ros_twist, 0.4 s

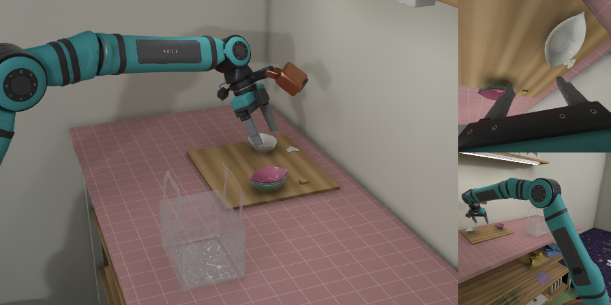R 963 -61 94, 22 -40 -89, 87 48 0, 86. Camera 53 -1253 790, 50 74 -45, 83 -56 0

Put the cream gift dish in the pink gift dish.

twist: {linear: {x: 0.062, y: 0.100, z: -0.002}, angular: {x: -0.02, y: 0.00, z: -0.71}}
gripper: {position: 0.091}
